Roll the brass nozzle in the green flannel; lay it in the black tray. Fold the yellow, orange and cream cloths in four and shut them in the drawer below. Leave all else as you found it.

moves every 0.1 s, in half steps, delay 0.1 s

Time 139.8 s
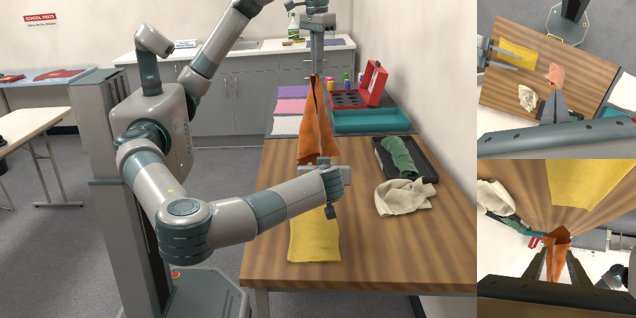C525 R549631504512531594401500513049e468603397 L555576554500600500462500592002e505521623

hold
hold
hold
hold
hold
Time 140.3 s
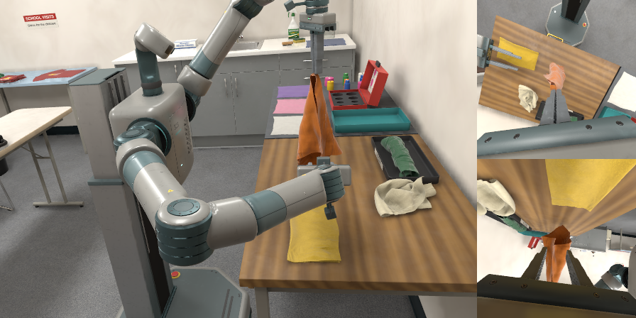C525 R549631504512531594401500513049e468603397 L555576554500600500462500592002e505521623

hold
hold
hold
hold
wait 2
R499502506503500499497
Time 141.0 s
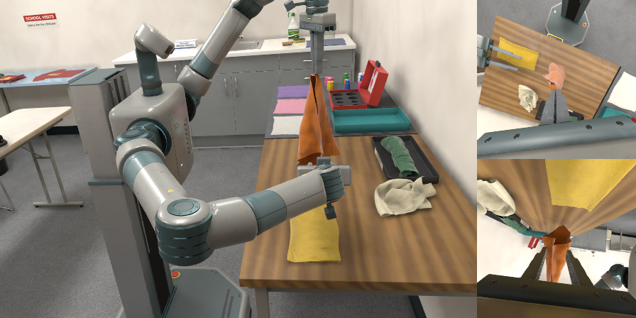C525 R549631504512531594401500513049e468603397 L555576554500600500462500592002e505521623

R502504513505500499494
R505512524510500499500
R506516534513500498496
R507522543515500497500
R508524549518500497496
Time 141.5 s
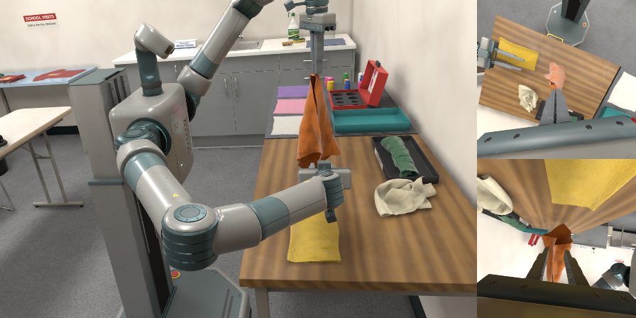C525 R550634510512524596401500513039e471609398 L555576554500600500462500592002e505521623

R510526554521500496500
R511528557523500497497
R510526559520500498500
R510522559517500498496e534554529
R509516556513500498500
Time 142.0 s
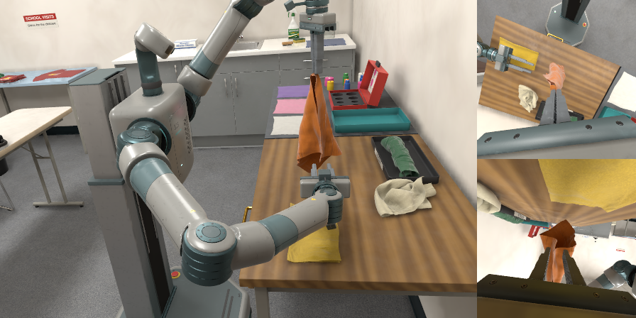C525 R553640522512508599401500512028e478623404 L555576554500600500462500592002e505522623

R508512553510502499500
R507506551505502499500
R505502551
R505498551
R505498551
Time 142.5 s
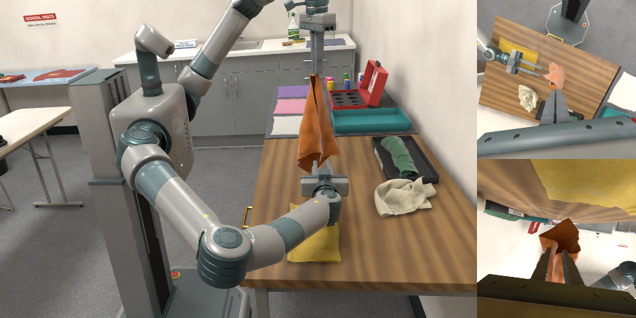C525 R554642533513503599401500513028e484628409 L555576554500600500462500593002e505522623

R504498549
R504500544500500500497
R502500536500500500497
R503498527
R501498514
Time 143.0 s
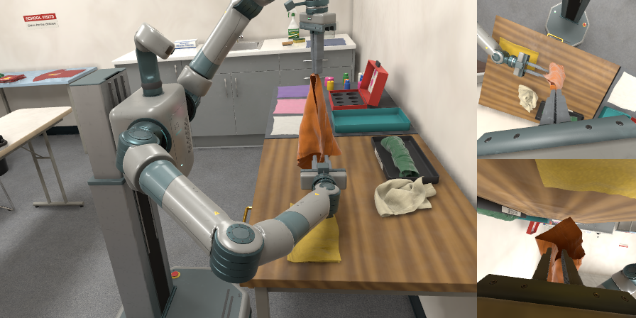C525 R556642542513503599401500513025e489630414 L555576555500600500462500592002e505522623

hold
hold
R499498502498500499492
hold
hold
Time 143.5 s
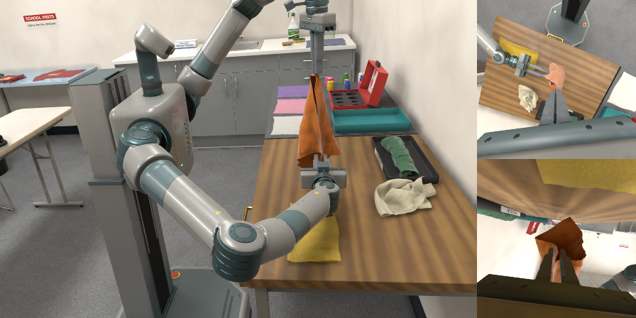C525 R556642543513504599401500513017e490630414 L555576555500600500462500592002e505522623

hold
R496498502500500500492
hold
R499498502500500500492
R499498502
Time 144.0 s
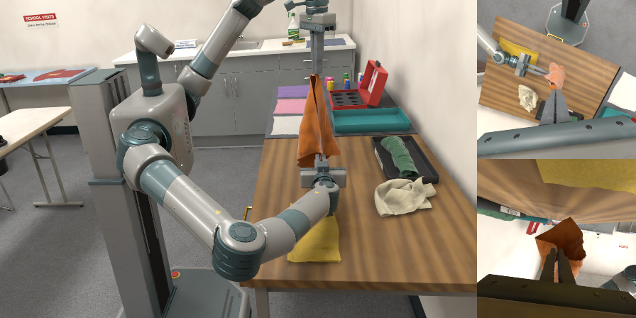C525 R555642543513504599401500513002e490630414 L555576555500600500462500592002e505522623

hold
hold
hold
hold
hold
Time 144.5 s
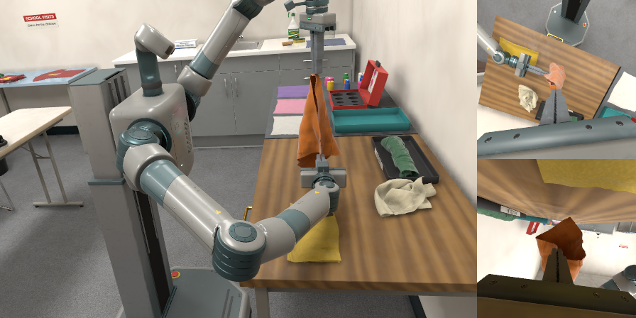C525 R556642543513504599401500513002e490630414 L555576555500600500462500592002e505522623

hold
L496498502500502500500
R497494501 L498498503500510500500
R497492498496500500500 L497498505500520500500
R494486494492500502500 L497500510500528500500
R492480493487500502500 L495500513500532500500
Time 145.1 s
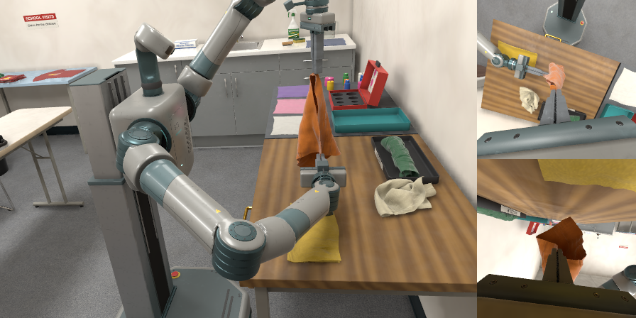C525 R555641542513506599401500513002e490627413 L555576555500600500472500596002e506523624

R488474488483500502500e504420486 L493502517500534500500
R487468486478500501500e502404485 L491502520500534500500
R487462483475500504500 L490502524500536500500
R484460484472498504500 L489500526500536500500
R483456481469498505500 L490502529500538500500e505512526
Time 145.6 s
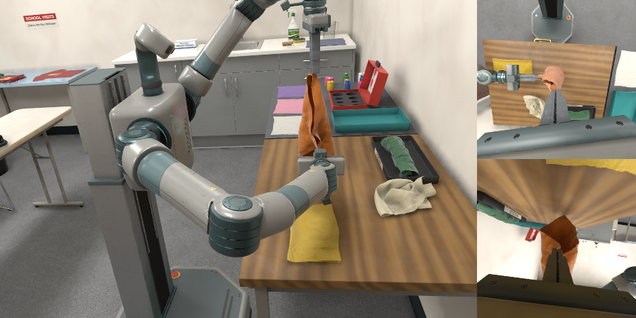C525 R553634539512522597401500513002e490606410 L554576559500600500499500600002e508525629

R482456480467500504500 L490502529500538500500e505512526
R481452477465500505500 L489502531500540500500e506512529
R480452479465500505500 L488502532500540500500
R482452480465500505500 L488502532500540500500
R482452480465500505500 L488504532499538502500
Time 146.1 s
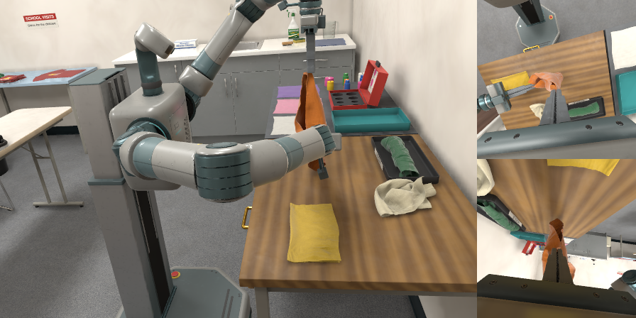C525 R549624534511546588401500513002e486576412 L552577566500600500529500596002e508527637

R481454482465500505500 L488504532502538501500
R481454484465500505500 L488504532500538500500
R482458487465500505500 L489504531500540500500e504516528
R484460491467500504500e486404552 L489504531500538500500
R484464495469500505500e488412556 L491506532502538501500
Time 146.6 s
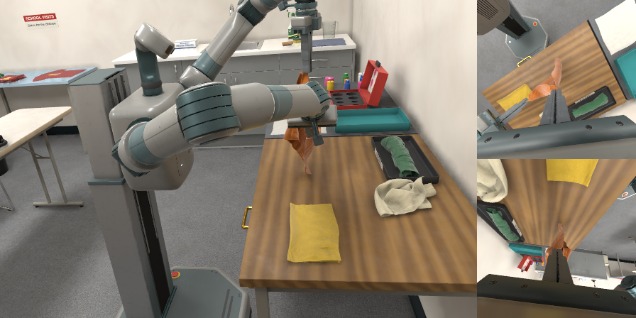C525 R546616530509566574401500513002e482556419 L550578572500600500554500584002e509530643

R483466497470500503500 L491506532500538500500
R484466500467500504500 L490510533500538500500
R483466502467500504500 L489512535500538500500
R481464505465500505500 L487514539500540500500
R480464507465500505500 L486516540500540500500
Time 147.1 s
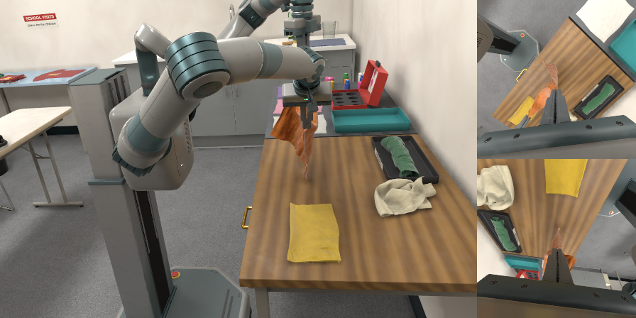C525 R543608530507582556401500513002e479537431 L548581579500600500577500564002e510534651

R479462508462500506500 L486518540500540500500
R481462509462500506500e506452577 L487518541500540500500e501524538
R481462509465500505500e507458576 L488520540502540501500
R482464508465500505500e507462576 L487520539502538501500
R482466508467500504500e509468572 L488520537502538501500
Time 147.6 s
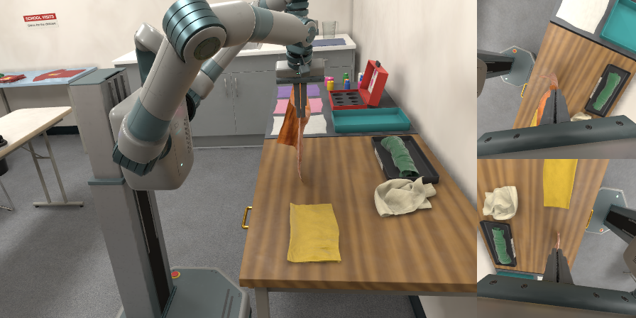C525 R539600531504595531401500513002e477524449 L545585588500600500593500537002e509540660

R482468508469500505500e514480564 L488518537500538500500
R484470507472500504500 L490516533500538500500
R485474505475500504500 L490514529500536500500
R486478504477500503500 L491512523500534500500
R488480505482500503500 L492510518500534500500
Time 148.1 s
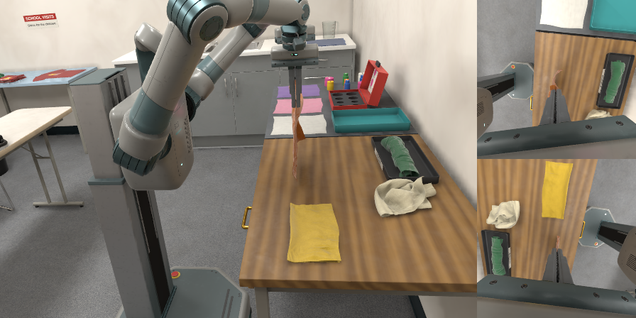C525 R535593533501600507401500513002e478516466 L543590596500600500600500506002e509548669

R491484504487500502500 L493508512500532500500
R493490500490500501500 L495504509500528500500
L496502502500520500500
hold
R497498498 L497498498
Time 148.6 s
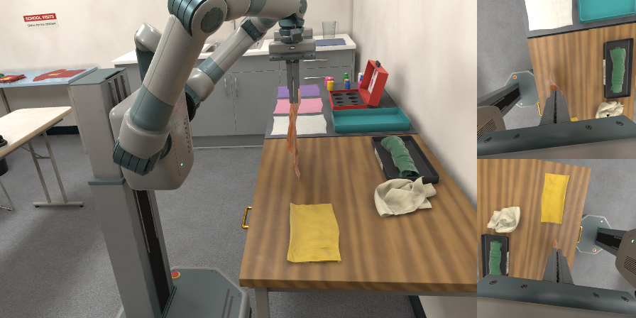C525 R534591534500600499401500513002e477515471 L543591598500600500599500487002e510551672

hold
hold
hold
hold
R498500496 L498498496
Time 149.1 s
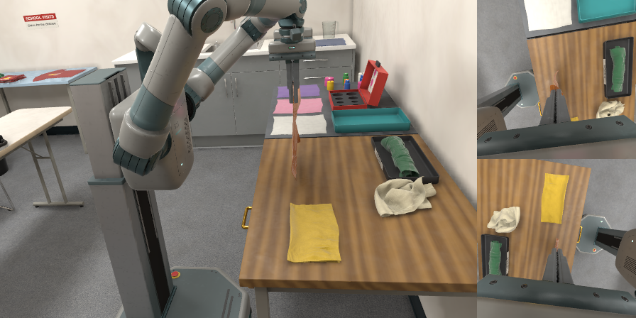C525 R534591534500600499401500513002e477515471 L542591598500600500599500487002e509551672

R497500494 L497498494
hold
L498498496
hold
hold
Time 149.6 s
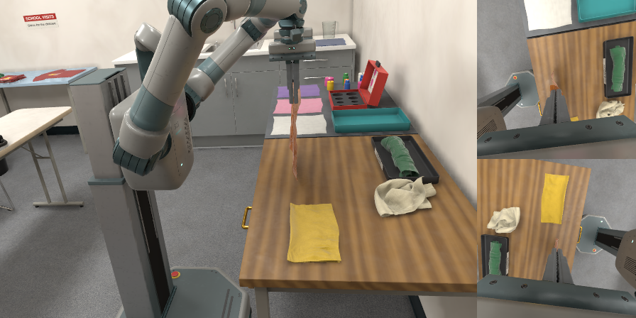C525 R534591533500600500401500513002e477515471 L542591598500600500599500487002e510551671

hold
hold
hold
hold
hold
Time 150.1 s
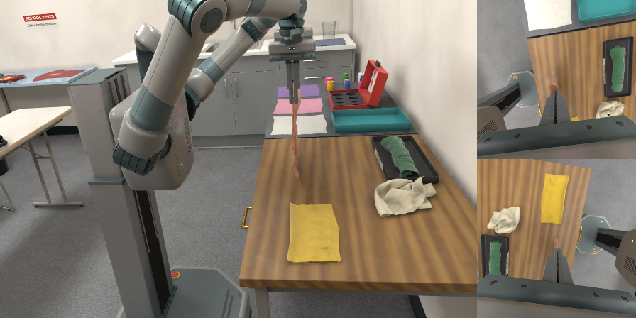C525 R534591533500600499401500513002e477515471 L543591598500600500599500487002e510551671

hold
hold
hold
hold
hold
